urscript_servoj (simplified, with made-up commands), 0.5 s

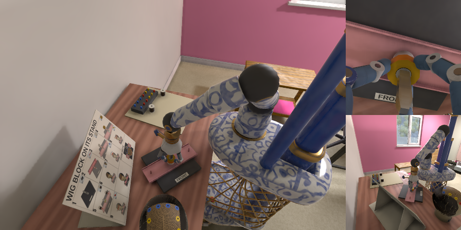R joints -91 43 -49 122 53 39 133, 303 298 58, 1 -1 -100, -61 -79 0, 33, tips 0 -25 146, 25 9 146, -17 15 145. Torso joints 517. Base. Camera 51 697 823, 37 -59 -71, -84 -55 2
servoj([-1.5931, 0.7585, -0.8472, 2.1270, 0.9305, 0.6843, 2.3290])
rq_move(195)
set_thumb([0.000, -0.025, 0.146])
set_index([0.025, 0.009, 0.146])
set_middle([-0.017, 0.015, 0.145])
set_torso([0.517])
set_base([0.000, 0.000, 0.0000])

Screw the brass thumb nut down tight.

servoj([-1.5915, 0.7604, -0.8492, 2.1256, 0.9314, 0.6895, 2.3387])
rq_move(183)
set_thumb([0.000, -0.030, 0.146])
set_index([0.029, 0.010, 0.146])
set_middle([-0.020, 0.017, 0.146])
set_base([0.000, 0.000, 0.0001])
